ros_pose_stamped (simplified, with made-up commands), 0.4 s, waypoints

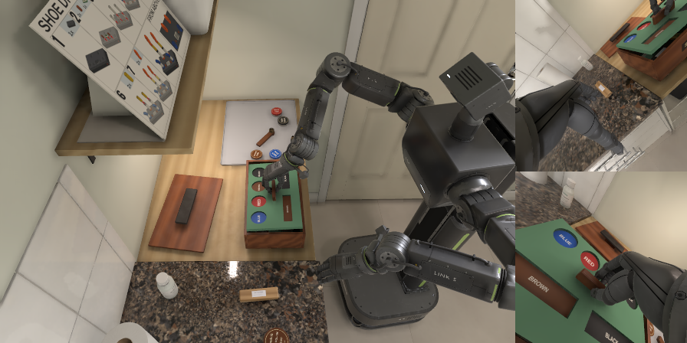R 586 -60 128, 1 10 -99, 99 -10 0, 7, tips 13 28 104, 21 48 106, 6 48 105, -9 36 47, -19 36 43. L 468 285 191, 0 0 -100, -97 25 0, 81, tips 13 10 103, 18 -89 104, 3 -90 105, -11 -90 102, -24 -88 86. Base. Camera 705 624 1088, -6 -62 -78, -99 14 -3
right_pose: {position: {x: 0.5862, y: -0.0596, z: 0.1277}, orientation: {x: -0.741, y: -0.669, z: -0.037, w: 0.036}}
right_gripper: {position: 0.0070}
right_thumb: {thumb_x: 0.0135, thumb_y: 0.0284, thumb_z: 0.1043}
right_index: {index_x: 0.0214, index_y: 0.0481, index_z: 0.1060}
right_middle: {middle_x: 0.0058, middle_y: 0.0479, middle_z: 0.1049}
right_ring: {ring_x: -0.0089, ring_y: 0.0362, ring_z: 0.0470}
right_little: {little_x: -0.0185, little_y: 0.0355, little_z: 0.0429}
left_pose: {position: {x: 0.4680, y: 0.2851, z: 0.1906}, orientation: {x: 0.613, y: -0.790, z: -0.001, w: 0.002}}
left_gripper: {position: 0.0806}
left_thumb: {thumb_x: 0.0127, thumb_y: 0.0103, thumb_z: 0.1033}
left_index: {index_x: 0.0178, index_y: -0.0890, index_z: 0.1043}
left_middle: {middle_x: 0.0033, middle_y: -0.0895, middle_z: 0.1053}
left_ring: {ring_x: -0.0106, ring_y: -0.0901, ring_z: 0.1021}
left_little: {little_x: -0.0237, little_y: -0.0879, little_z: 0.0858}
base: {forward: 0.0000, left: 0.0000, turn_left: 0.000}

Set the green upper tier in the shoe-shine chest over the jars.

right_pose: {position: {x: 0.5843, y: -0.0626, z: 0.1137}, orientation: {x: -0.754, y: -0.656, z: -0.031, w: 0.006}}
right_gripper: {position: 0.0000}
right_thumb: {thumb_x: 0.0145, thumb_y: 0.0455, thumb_z: 0.0981}
right_index: {index_x: 0.0191, index_y: 0.0393, index_z: 0.1028}
right_middle: {middle_x: 0.0050, middle_y: 0.0403, middle_z: 0.1010}
right_ring: {ring_x: -0.0091, ring_y: 0.0364, ring_z: 0.0468}
right_little: {little_x: -0.0180, little_y: 0.0351, little_z: 0.0429}
left_pose: {position: {x: 0.4685, y: 0.2848, z: 0.1905}, orientation: {x: 0.613, y: -0.790, z: -0.001, w: 0.001}}
base: {forward: 0.0001, left: -0.0001, turn_left: 0.000}
